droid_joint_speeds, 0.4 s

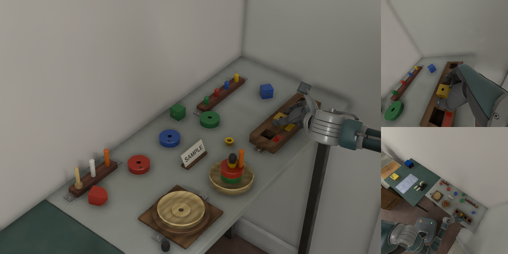R joints -34 20 28 111 -25 -56 139, 301 -560 55, 72 -34 -61, -44 -90 -2, 30, tips 15 15 125, 15 78 125, 6 43 74, -10 41 65, -22 40 58. Torso joints 771. Base. Camera 310 770 1077, 14 -76 -63, -98 -19 2

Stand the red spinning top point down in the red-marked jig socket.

[0.22, 0.13, -0.23, 0.23, 0.05, -0.51, -0.25, 0.69, 0.000, 0.000, 0.000, 0.000, 0.000, 0.000, 0.000, 0.000, 0.000, 0.000, 0.000, 0.004, 0.001, -0.003, 0.005, 0.000, 0.000, 0.000, 0.000]
